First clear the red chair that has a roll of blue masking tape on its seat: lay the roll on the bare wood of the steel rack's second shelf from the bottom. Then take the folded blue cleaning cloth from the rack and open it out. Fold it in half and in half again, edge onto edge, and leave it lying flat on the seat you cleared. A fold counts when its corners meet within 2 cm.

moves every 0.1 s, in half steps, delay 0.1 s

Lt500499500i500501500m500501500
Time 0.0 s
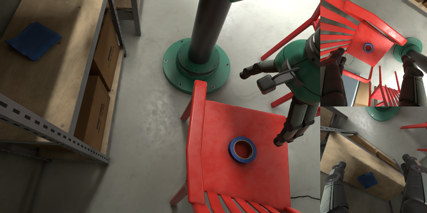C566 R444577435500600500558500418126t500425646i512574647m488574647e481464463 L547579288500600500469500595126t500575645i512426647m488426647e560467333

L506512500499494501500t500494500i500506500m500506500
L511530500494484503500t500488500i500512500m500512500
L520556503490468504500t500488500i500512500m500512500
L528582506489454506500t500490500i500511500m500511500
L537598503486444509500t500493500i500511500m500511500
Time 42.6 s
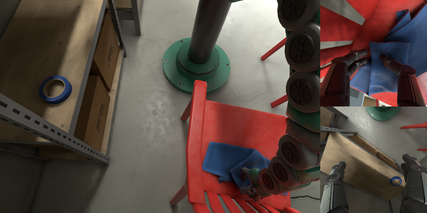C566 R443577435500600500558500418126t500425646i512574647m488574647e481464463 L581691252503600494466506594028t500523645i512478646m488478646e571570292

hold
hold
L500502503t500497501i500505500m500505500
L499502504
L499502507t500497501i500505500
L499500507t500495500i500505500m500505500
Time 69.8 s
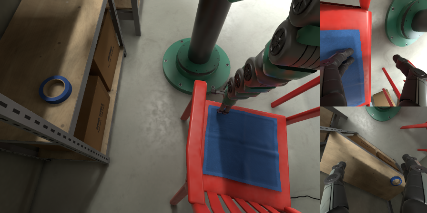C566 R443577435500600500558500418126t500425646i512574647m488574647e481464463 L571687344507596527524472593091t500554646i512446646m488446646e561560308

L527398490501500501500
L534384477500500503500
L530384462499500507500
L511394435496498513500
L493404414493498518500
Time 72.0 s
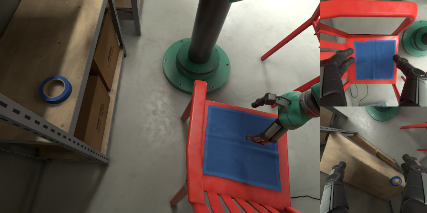C566 R443577435500600500558500418126t500425646i512574647m488574647e481464463 L565623294469595509527500596091t500554646i512447646m488447647e595500316

L493542473499500493500t500489500i500512500m500511500
L487572453497498486500t500489500i500512500m500512500
L484592439497498480500t500492500i500512500m500512500
L481606428496496479500t500495500i500512500m500512500
L480614427494496477500t500496500i500512500m500512500
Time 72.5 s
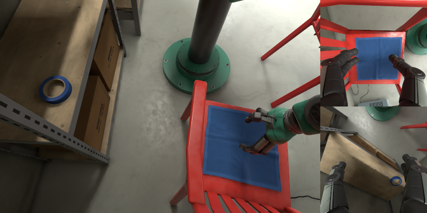C566 R443577435500600500558500418126t500425646i512574647m488574647e481464463 L563635286477597508526498597068t500544646i512459646m488459646e585511307

L480614424493496476500t500494500i500512500m500512500
L480614424493496476500t500490500i500511500m500511500
L483612429491498480500t500488500i500505500m500505500
L484610445493498484500t500488500i500504500m500504500
L490600465494498489500t500497499i500504499m500504499
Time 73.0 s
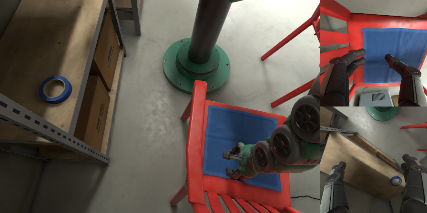C566 R443577435500600500558500418126t500425646i512574647m488574647e481464463 L559667266497600505523496597039t500531646i512475647m488475647e563545292

L493592479t500491497i500510498m500510498
L499586493t500499500i500500501m500501500
L501574496t500491498i500504499m500504499
L501562501t500500501i500496501m500496501
L500546500
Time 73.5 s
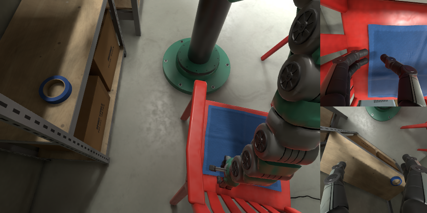C566 R443577435500600500558500418126t500425646i512574647m488574647e481464463 L558689263500600504522496597025t500522644i512480646m488480646e561565290

L500526500i500497501
hold
hold
L500502500499500499500t500499500i500502500m500502500
L501502504t500497500i500505500m500504500
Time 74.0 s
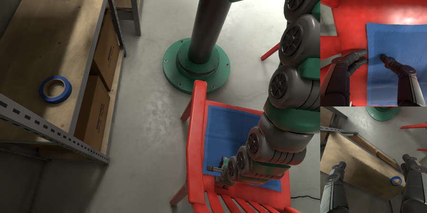C566 R443577435500600500558500418126t500425646i512574647m488574647e481464463 L557694263500600503522497597028t500523645i512478646m488477646e561568290

L503502506m500504500
L503502506t500497501i500505500m500504500
L503502506t500497501i500505500m500504500
L503502508t500497501i500505500m500504500
L503502508t500496500i500505500m500504500
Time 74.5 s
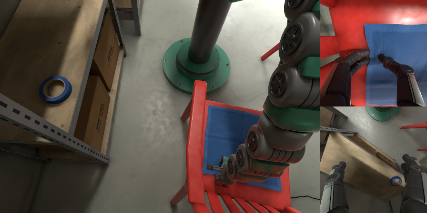C566 R443577435500600500558500418126t500425646i512574647m488574647e481464463 L558694264501600503522497598017t500518645i512484646m488483646e560567291

L503502508t500496500i500505500m500504500
L503502508t500496500i500505500m500504500
L503502511t500496500i500505500m500505500
Lt500496501i500505500m500505500
Lt500497501i500505500m500505500
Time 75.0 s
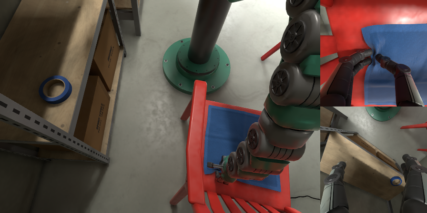C566 R443577435500600500558500418126t500425646i512574647m488574647e481464463 L558693266501600502522497598005t500512645i512491647m488488647e561567291

L500498500t500496501i500506500m500505500
L500494500t500495500i500506500m500506500
L500488503t500494499i500507499m500506499
L501480504t500497499m500507499
L501476504m500507499
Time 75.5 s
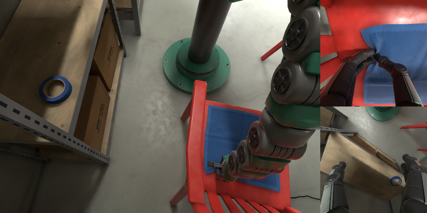C566 R443577435500600500558500418126t500425646i512574647m488574647e481464463 L558692266501600503522497597000t500510647i512494648m488493647e561565291

L500474503t500492497i500507497m500505498
L500480503t500483492i500514493m500511494
L500486503t500475486i500520489m500516490
Lt500473485i500522488m500518490
hold
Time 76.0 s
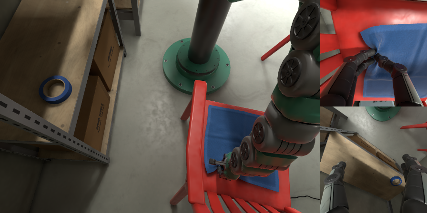C566 R443577435500600500558500418126t500425646i512574647m488574647e481464463 L559687267501600502522498598000t500509646i512496648m488495647e561560292

hold
hold
L501478510
L504454521
L507434544
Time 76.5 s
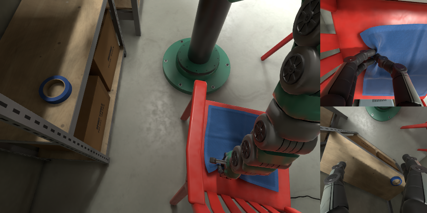C566 R443577435500600500558500418126t500425646i512574647m488574647e481464463 L559684269501600502522497598000t500509646i512496648m488495647e561558292

L510428564
L514438588500500500500
L516454598
L517476607
L517494607501500501500
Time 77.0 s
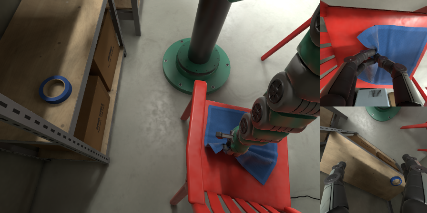C566 R443577435500600500558500418126t500425646i512574647m488574647e481464463 L562669291501600501522499598000t500509646i512496648m488495647e563537302

L519514606
L517530605500502500500
L517548599
L514562588
L512564568e516572507
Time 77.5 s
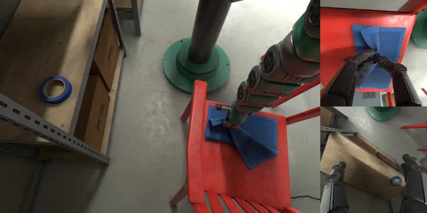C566 R443577435500600500558500418126t500425646i512574647m488574647e481464463 L567676315500600500523500597000t500509646i512496648m488495647e565542307

L507560547499500501500e516568504
L506552531e510560501
L503546520e504550501
L503528511e503532500
L501510504e500512500
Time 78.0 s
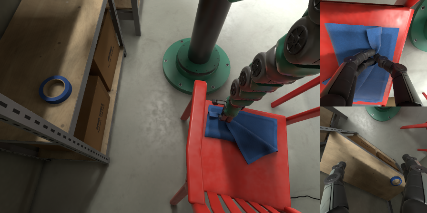C566 R443577435500600500558500418126t500425646i512574647m488574647e481464463 L568691325500600500523500597000t500509646i512496648m488495647e567560308

hold
hold
hold
L501502504
L503502508
L501500507
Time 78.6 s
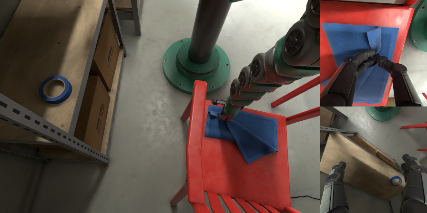C566 R443577435500600500558500418126t500425646i512574647m488574647e481464463 L568691325500600500523500597000t500509646i512496648m488495647e567560308

L500500503
hold
hold
L500498503t500480489i500516491m500513493
L500496506t500505499i500491500m500489501
L501496507t500532501i500462501m500462502
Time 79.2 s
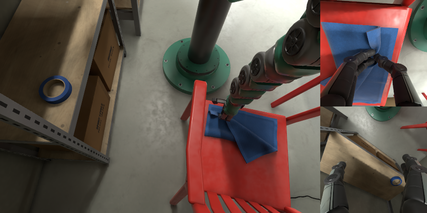C566 R443577435500600500558500418126t500425646i512574647m488574647e481464463 L569690326500600500523500597000t500509646i512495647m488494646e568560309

L503496508t500540501i500456500m500455500
L504496513i500464499m500462499
L504494518t500522498i500478497
L506492525i500490498
L507484530m500497499
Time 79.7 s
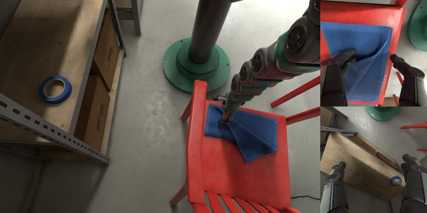C566 R443577435500600500558500418126t500425646i512574647m488574647e481464463 L570689330500600500523500597086t500552646i512449647m488448647e569559310

L509468525
L510446516
L517418506
L523394494
L525382480503504503500
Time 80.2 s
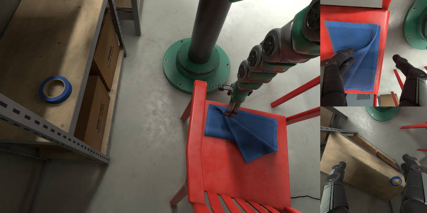C566 R443577435500600500558500418126t500425646i512574647m488574647e481464463 L573675334500600500523501597090t500554646i512447647m488447647e571549313

L520380466506510508500
L507390442510520518500
L497400424513530527500
L493410411514536531500
L493418414514536531500
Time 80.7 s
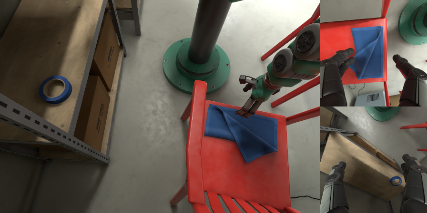C566 R443577435500600500558500418126t500425646i512574647m488574647e481464463 L574647321487599507539499592090t500554646i512447647m488447646e589518318

L496438431510528524500
L497460455507518516500
L497480477506510508500
L500490486503506506500
L500496494
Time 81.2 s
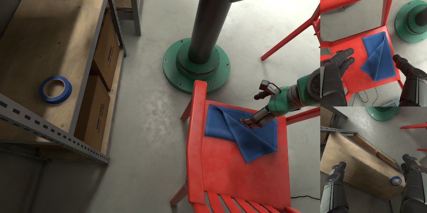C566 R443577435500600500558500418126t500425646i512574647m488574647e481464463 L572635309473595518555500583090t500554646i512447647m488447646e605512318

hold
hold
hold
L507518487497508497500t500493500i500505500m500506500
L515540470493520493500t500487500i500511500m500512500
L525568452487536487500i500512500m500512500
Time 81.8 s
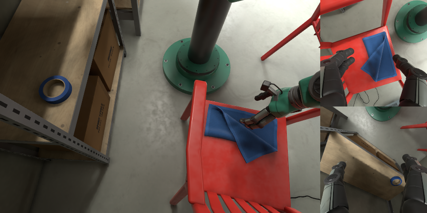C566 R443577435500600500558500418126t500425646i512574647m488574647e481464463 L573636308474595518557500582088t500553646i512448647m488448646e605512318

L534588438480546483500i500512500m500512500
L538604431477552480500t500496500i500512500m500512500
L539608424476554479500t500497500i500512500m500512500
L535610431480552480500t500494500i500512500m500512500
L528606441480544483500t500490500i500511500m500511500
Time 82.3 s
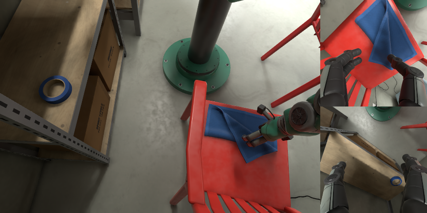C566 R443577435500600500558500418126t500425646i512574647m488574647e481464463 L583661290495599509587500550055t500540646i512468647m488468647e591535304

L520600458484530487500t500488500i500505500m500505500
L510596482490516493500t500488500i500504500m500504500
L504588490t500494499i500506499m500505499
L503580497t500498500i500502500m500502500
L500564500t500495499i500503500m500503500
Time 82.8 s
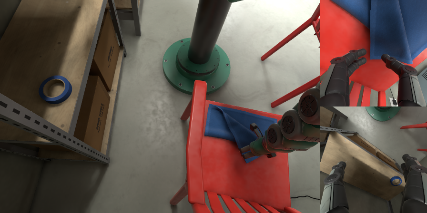C566 R443577435500600500558500418126t500425646i512574647m488574647e481464463 L587685283502600501594497533031t500526645i512478646m488478646e584557299

L501550501t500498500i500499500m500499500
L501526499i500499500m500499500
L501510499
hold
hold
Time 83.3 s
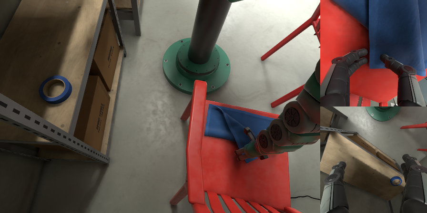C566 R443577435500600500558500418126t500425646i512574647m488574647e481464463 L587694283503600501594497533029t500523645i512477647m488477646e582563299

L503502500t500496500i500505500m500504500
L504502501500500497500
L506502503t500496500i500505500m500504500
L506502503t500496500i500505500m500504500
L508502503t500496500i500505500m500504500
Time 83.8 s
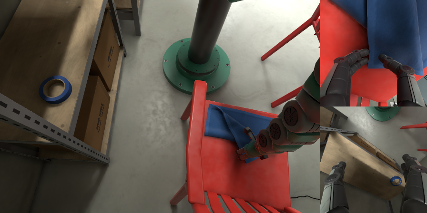C566 R443577435500600500558500418126t500425646i512574647m488574647e481464463 L588694283504600501594496533020t500519645i512482646m488481646e582563299

L508502503t500496500i500505500m500504500
L508502503t500497501i500505500m500504500
L508502503t500497501i500505500m500504500
L508502503t500497501i500505500m500504500
L506502503t500497501i500505500m500505500
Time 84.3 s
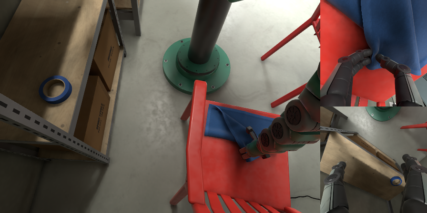C566 R443577435500600500558500418126t500425646i512574647m488574647e481464463 L590694284504600501594496533006t500512645i512490647m488487647e584563299

L504502501t500496501i500505500m500505500
Lt500496501i500505500m500505500
L501500501t500495500i500506500m500506500
L501496501t500500499i500507499m500506499
L501488501t500500499i500508498m500507499
